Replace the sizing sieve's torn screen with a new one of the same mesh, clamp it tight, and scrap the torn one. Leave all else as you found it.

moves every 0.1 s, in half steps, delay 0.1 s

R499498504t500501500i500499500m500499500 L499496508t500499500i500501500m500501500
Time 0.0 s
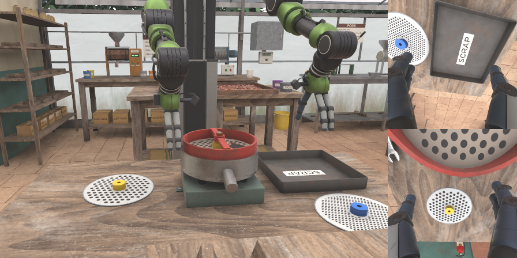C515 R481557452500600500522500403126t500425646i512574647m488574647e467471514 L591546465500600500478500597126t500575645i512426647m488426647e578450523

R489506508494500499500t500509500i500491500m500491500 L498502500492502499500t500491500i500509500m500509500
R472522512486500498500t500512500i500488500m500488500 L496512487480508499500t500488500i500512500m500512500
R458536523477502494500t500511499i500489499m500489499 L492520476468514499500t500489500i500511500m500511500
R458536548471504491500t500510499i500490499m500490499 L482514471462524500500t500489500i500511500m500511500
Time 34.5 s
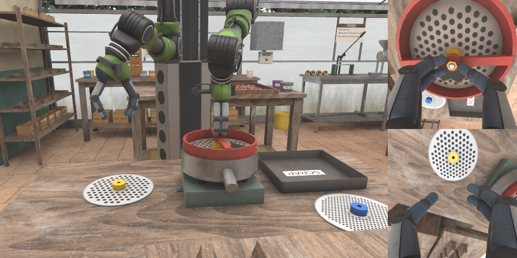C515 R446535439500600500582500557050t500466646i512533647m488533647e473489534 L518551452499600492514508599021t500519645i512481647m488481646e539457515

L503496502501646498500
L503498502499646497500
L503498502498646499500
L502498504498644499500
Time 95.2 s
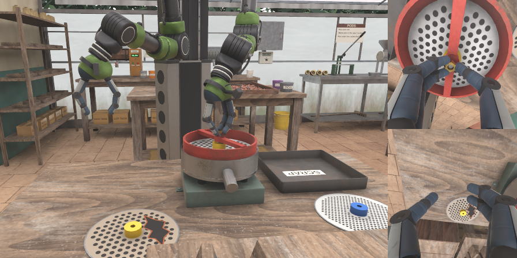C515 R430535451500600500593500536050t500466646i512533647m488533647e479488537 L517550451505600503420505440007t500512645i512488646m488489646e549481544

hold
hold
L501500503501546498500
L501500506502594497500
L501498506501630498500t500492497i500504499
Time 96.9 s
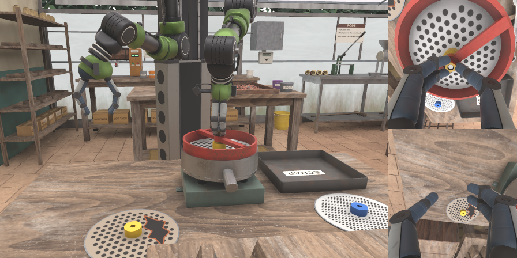C515 R430535451500600500593500536050t500466646i512533647m488533647e479488537 L518551453496600492531508595007t500512645i512488646m488489646e538457515

L504498501498644499500
L503498499498644499500
L501498498497644498500
L501498498497642498500
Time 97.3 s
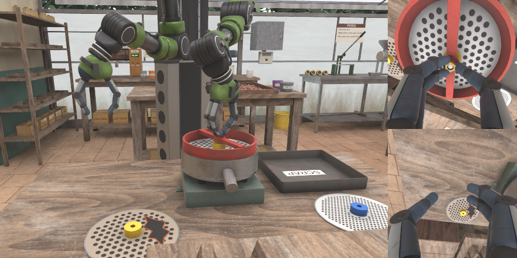C515 R430535451500600500593500536050t500466646i512533647m488533647e479488537 L519551452491600497591509540007t500512645i512488646m488489646e536465523

L501498498497642498500
L498498499497642498500
L498498499498644499500
L497498501498644499500
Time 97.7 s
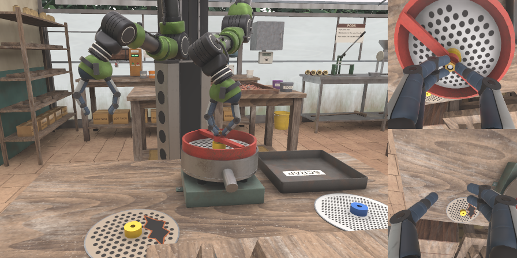C515 R430535451500600500593500536050t500466646i512533647m488533647e479488537 L519551451492600504591509458006t500512645i512488646m488489646e539474535

L497498501497642501500
L496498502497638501500
L496498502496630502500
L499498502496596502500
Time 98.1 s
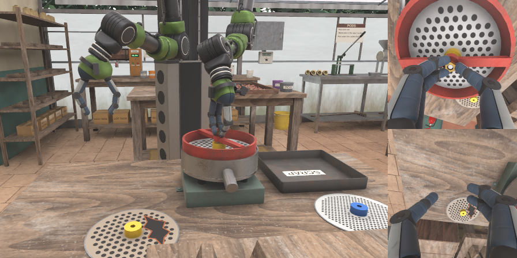C515 R430535451500600500593500536050t500466646i512533647m488533647e479488537 L518551451498600508529509405006t500512645i512488646m488489646e544480544

L499498502496554502500
L501498503
hold
hold
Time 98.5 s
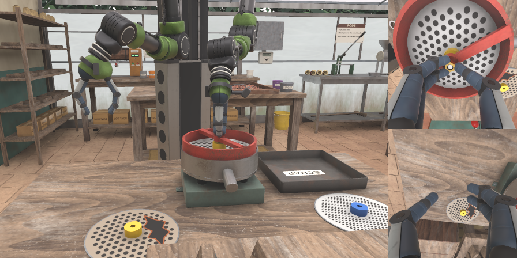C515 R430535451500600500593500536050t500466646i512533647m488533647e479488537 L518551451501600507487507401006t500512645i512488646m488489646e547482546

L502494504500492500500t500492497
L502492504500482500500t500497499i500503499m500503499
L502492504500468500500t500501500i500499500m500499500
L502494504502452501500t500502500i500498500m500498500
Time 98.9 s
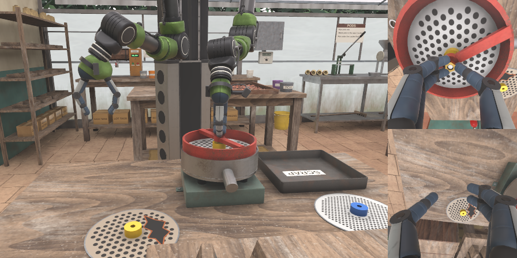C515 R430535451500600500593500536050t500466646i512533647m488533647e479488537 L518551451500600507490507401007t500512645i512488646m488489646e547482546

L504494505502420501500t500502500i500496500m500497500
L503498507502388501500t500503500i500496500m500497500
L504498505500366500500t500505500i500495500m500495500
L502498504501358498500t500505499i500497500m500496500
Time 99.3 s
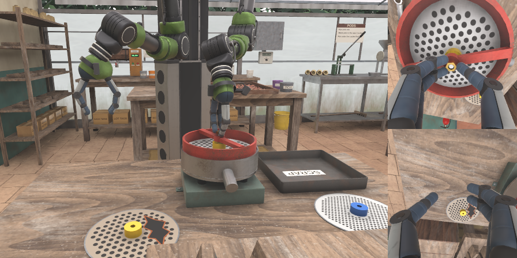C515 R430535451500600500593500536050t500466646i512533647m488533647e479488537 L519550452497600508531508405014t500516646i512484646m488485647e545481544

L502498504499356497500t500504500
L501498503501356498500t500501500
L499498504501356498500
L501496506500356500500
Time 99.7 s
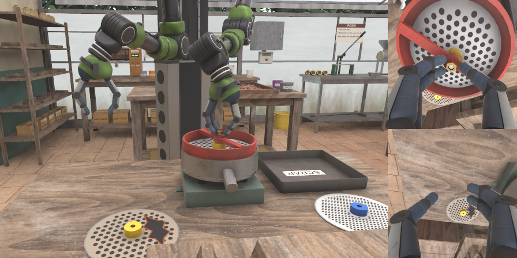C515 R430535451500600500593500536050t500466646i512533647m488533647e479488537 L519550452492600503592509461022t500521645i512481646m488481647e539475535

L501496506501356498500
L501498506501356498500
L501496506503358499500
L500496507502356501500
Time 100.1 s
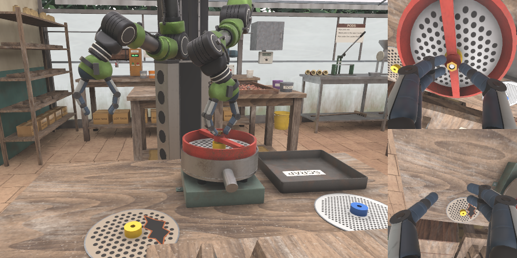C515 R430535451500600500593500536050t500466646i512533647m488533647e479488537 L518550452492600496590509543022t500520645i512481646m488481647e536464523

L498496506502356501500
L499498504502356501500
L499498504503356499500
L499498504502356501500
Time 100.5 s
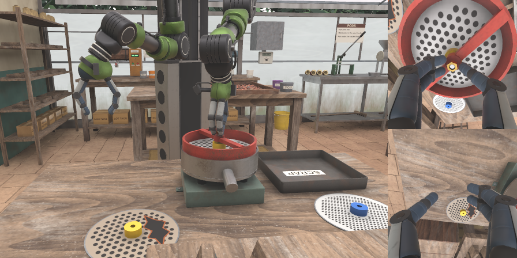C515 R430535451500600500593500536050t500466646i512533647m488533647e479488537 L518550452497600492526509596022t500520645i512481646m488481647e538457515

L498498503502356501500
L498498503502356501500
L498498503502356501500
L498498503499356502500
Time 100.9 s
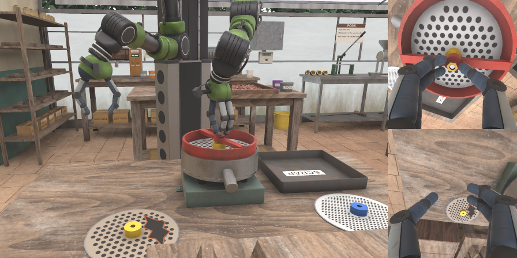C515 R430535451500600500593500536050t500466646i512533647m488533647e479488537 L518550452504600493445508583022t500520645i512481646m488481647e544465521

L499498502499358502500
L499498502499358502500
L500498500501356503500
L500498500501364503500
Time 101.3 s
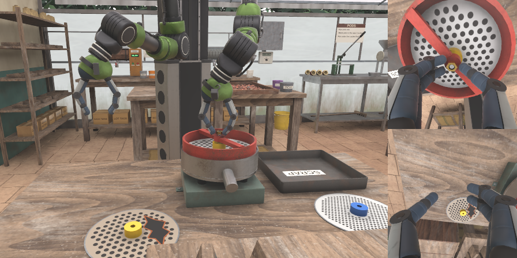C515 R430535451500600500593500536050t500466646i512533647m488533647e479488537 L518550452508600499401508513022t500520645i512481646m488481647e548475533

L499498502499404502500
L499498502499450502500
hold
hold
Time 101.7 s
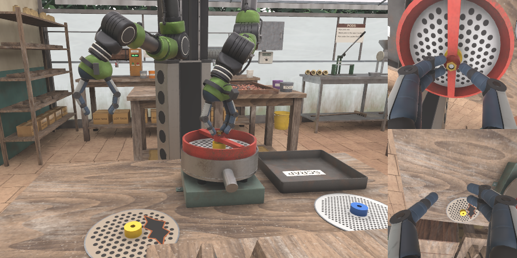C515 R430535451500600500593500536050t500466646i512533647m488533647e479488537 L518550452506600504412507453022t500520645i512481646m488481647e549480541

hold
hold
hold
L501498506
L501500506
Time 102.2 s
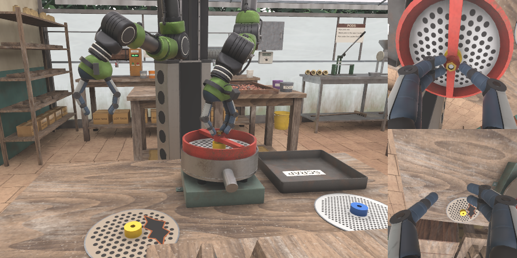C515 R430535451500600500593500536050t500466646i512533647m488533647e479488537 L518550451506600504413507451022t500520645i512481646m488481647e549480541

L501500506
hold
hold
hold
L501498503498506499500t500495500i500504500m500505500
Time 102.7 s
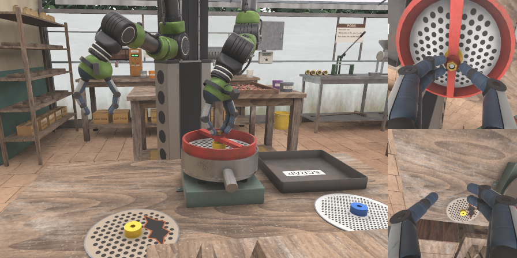C515 R430535451500600500593500536050t500466646i512533647m488533647e479488537 L518550452506600504413507452022t500520645i512481646m488481647e549480542

L499500502499510497500
L499500502499516497500t500495500i500504500m500505500
L498502503501524498500t500495500i500504500m500505500
L499500504500560500500i500504500m500505500
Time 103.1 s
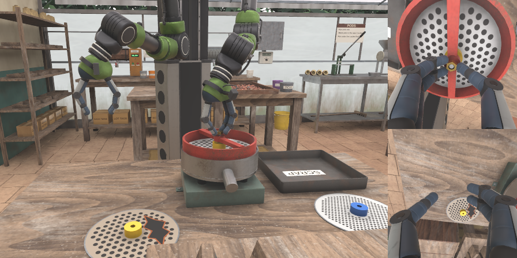C515 R430535451500600500593500536050t500466646i512533647m488533647e479488537 L517550452507600503410508457012t500515645i512485646m488486647e549480541

L501500506500600500500t500499500i500501500m500501500
L501498506500632500500t500496498i500502499m500502499
L501500506500644500500t500492496i500504498m500504497
L501498506502648501500t500489495i500507497m500507497
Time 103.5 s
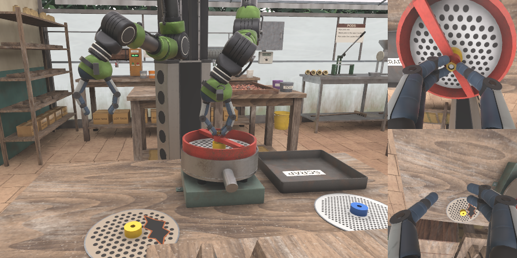C515 R430535451500600500593500536050t500466646i512533647m488533647e479488537 L517550452508600498401509514009t500514645i512487646m488488647e548476535

L504498505503648499500
L504496505503648499500
L504496505501646498500
L505496503501646498500
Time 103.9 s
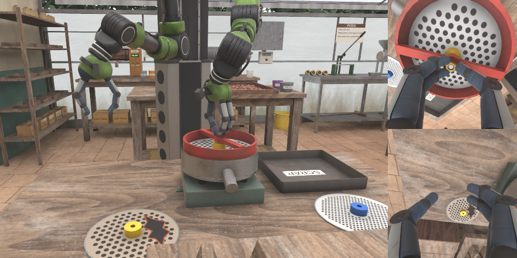C515 R430535451500600500593500536050t500466646i512533647m488533647e479488537 L518551453504600493447508585007t500513645i512488646m488489646e545466522

L505496503501648498500
L503496502501648498500
L504496501501648498500
L503496499499648497500
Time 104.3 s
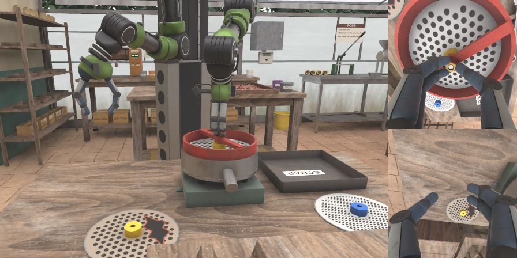C515 R430535451500600500593500536050t500466646i512533647m488533647e479488537 L518551453497600492530508595007t500513645i512488646m488489646e539457515

L503498499499650497500
L503498499499650497500
L501498498499648497500
L500498500497648498500
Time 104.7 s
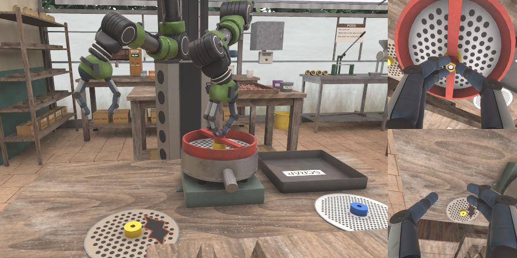C515 R430535451500600500593500536050t500466646i512533647m488533647e479488537 L519551452492600498592508537007t500513645i512488646m488489646e536463522

L500498500497648498500
L498498499497650498500
L497498501498650499500
L497498501498650499500
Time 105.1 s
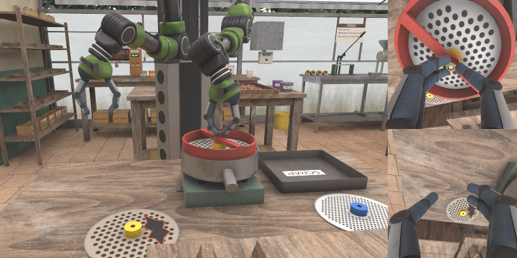C515 R430535451500600500593500536050t500466646i512533647m488533647e479488537 L519551452493600505588508453007t500513645i512489645m488489646e539474534

L497498501497648501500
L496498502497644501500
L498498503496636502500
L498498503496600502500i500504499
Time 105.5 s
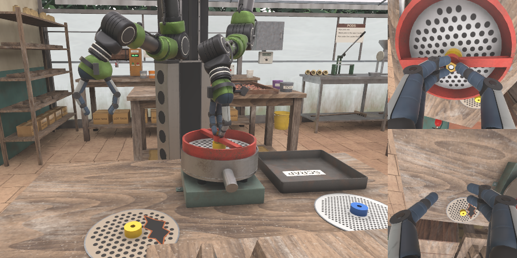C515 R430535451500600500593500536050t500466646i512533647m488533647e479488537 L518551451499600509522509403007t500513645i512489645m488489646e544480543

L499498502496556502500
hold
hold
hold
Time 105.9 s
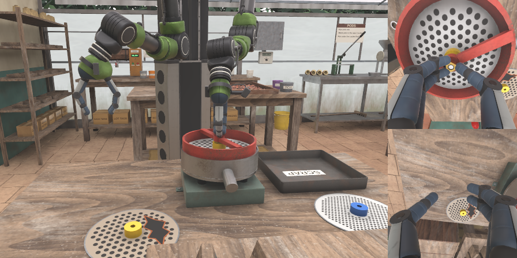C515 R430535451500600500593500536050t500466646i512533647m488533647e479488537 L518551451502600507487508401007t500513645i512489646m488489646e546482546

L501496503499492502500t500492497
L501494503499484502500t500497499i500501499m500502499
L502494504500470500500t500501500i500499500m500499500
L502494504500454500500t500502500i500498500m500498500
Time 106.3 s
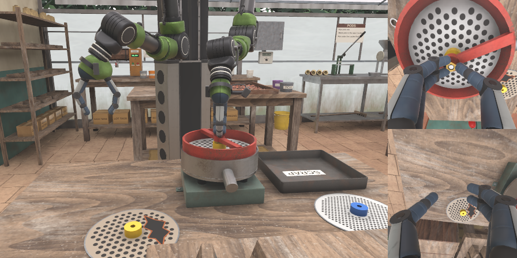C515 R430535451500600500593500536050t500466646i512533647m488533647e479488537 L518551451501600507493508401008t500514645i512489646m488489646e546482546

L502496504500420500500t500503500i500496500m500497500
L502498504500388500500t500504500i500496500m500496500
L502498504498366499500i500496500
L503498502498356499500
